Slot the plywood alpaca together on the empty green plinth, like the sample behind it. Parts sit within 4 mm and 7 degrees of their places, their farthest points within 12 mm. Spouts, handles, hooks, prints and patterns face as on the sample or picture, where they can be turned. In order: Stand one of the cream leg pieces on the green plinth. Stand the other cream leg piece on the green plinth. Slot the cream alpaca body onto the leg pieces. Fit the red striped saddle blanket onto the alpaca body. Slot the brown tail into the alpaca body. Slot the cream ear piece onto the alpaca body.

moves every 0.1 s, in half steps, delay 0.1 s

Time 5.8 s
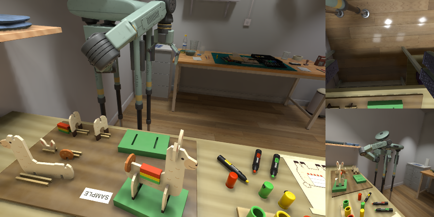C531 R505554456500600500597500477120e452531394

hold
E510503
E534509
E568518
E599526
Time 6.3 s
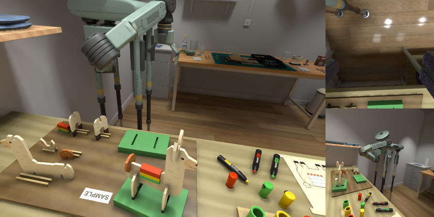C531 R505554456500600500597500477120e452531394

E619531
E623533
E608529
E577521
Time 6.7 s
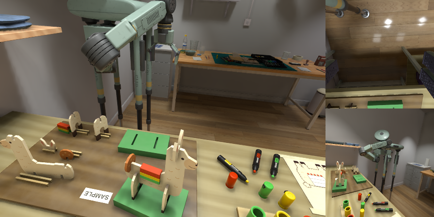C531 R505554456500600500597500477120e452531394

hold
hold
hold
hold
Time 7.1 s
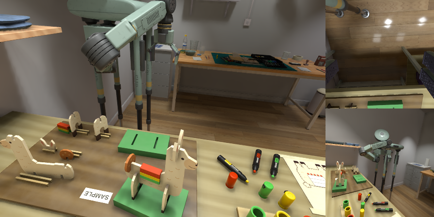C531 R505554456500600500597500477120e452531394

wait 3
E495499
E476495
E447490
E414483
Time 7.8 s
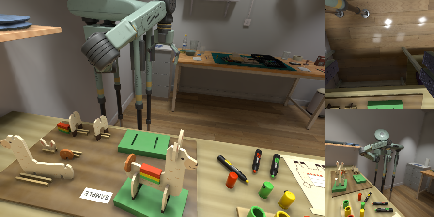C531 R505554456500600500597500477120e452531394

E385478
E363474
E352472
E350471
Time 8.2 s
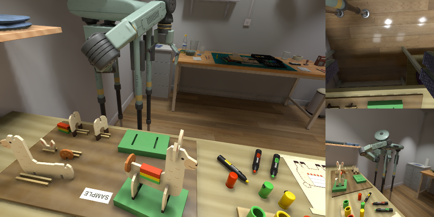C531 R505554456500600500597500477120e452531394

E360473
E381477
E410483
E446490
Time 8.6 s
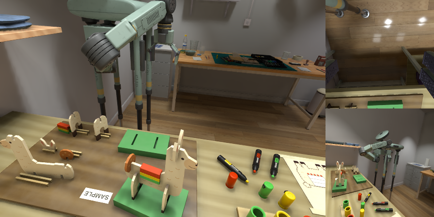C531 R505554456500600500597500477120e452531394

hold
hold
hold
hold
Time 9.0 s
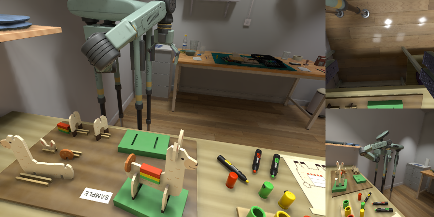C531 R505554456500600500597500477120e452531394

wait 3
B500502500
B499506500
B499511500
B498516500
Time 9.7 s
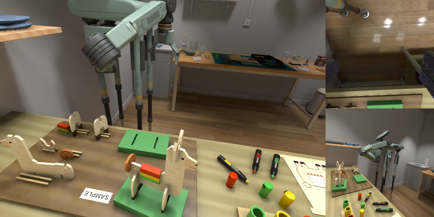C531 R506554456500600500597500477120e453531394

B498520500
B497524500
B497528500
B496531500
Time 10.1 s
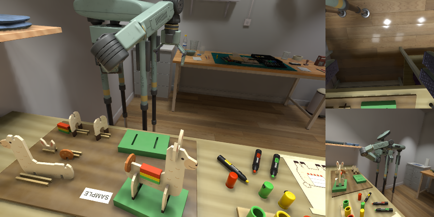C531 R514554455500600500597500477120e461531393

B496534500
B496538500
B495540500
B495541500
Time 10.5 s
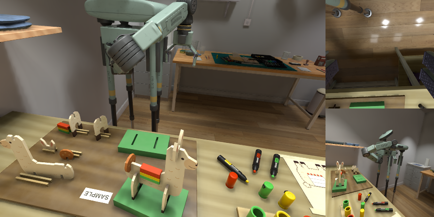C531 R529554453500600500597500477120e476531391

B495541500
B495543500
B495544500
B495544500
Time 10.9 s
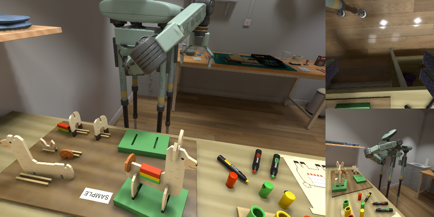C531 R547554451500600500597500477120e494531389

B495541499
B496540499
B496539500
B496536500
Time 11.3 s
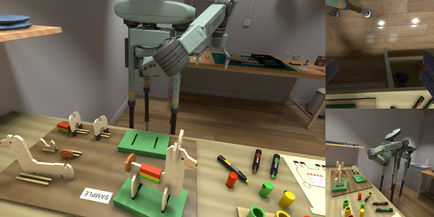C531 R566554449500600500597500477120e513531387

B496534500
B496531500
B497527500
B497523500
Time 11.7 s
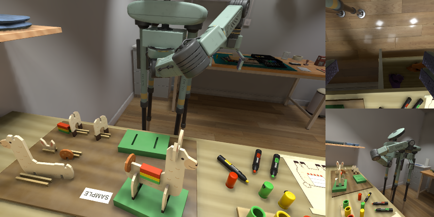C531 R581554447500600500597500477120e528531385

B498519500
B498515500
B499510500
B499505500
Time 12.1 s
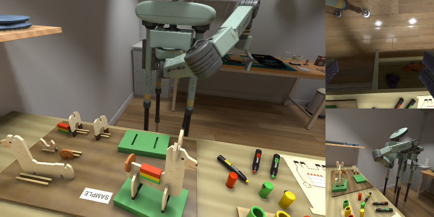C531 R590554446500600500597500477120e536531384

hold
hold
hold
hold
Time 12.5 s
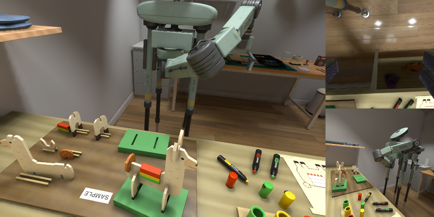C531 R591554446500600500597500477120e537531384

R491502493500506500460e480492497
R479504485500516500460e453484495
R462506468500530500460e420478493
R445508453500542500460e397490489
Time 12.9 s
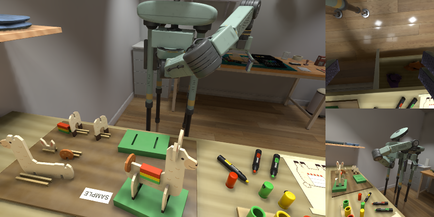C531 R589554445500600500596500471115e533529383

R427512439500556500460
R412514429500566500463
R408514429500570500500
R403516428501574502500
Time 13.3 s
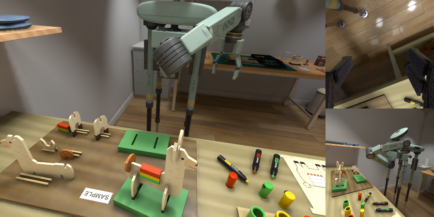C531 R574557432501600500577499436081e506530381

R404516430501572502500
R403514433501572502500
R402514435499572503500
R403516439499570503500e369504588
